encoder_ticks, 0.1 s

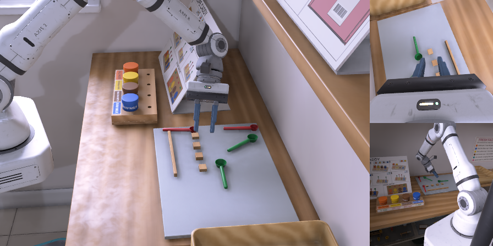R joints 10 41 93 -39 69 -47, 556 -225 924, -35 -54 -77, -85 52 2, 32. Torso joints 480. Camera 65 -1147 1626, 35 76 -55, 91 -42 1
2166,2516,3108,1599,2830,1515,32,480

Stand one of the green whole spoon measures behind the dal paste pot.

2179,2534,3105,1507,2796,1489,32,480
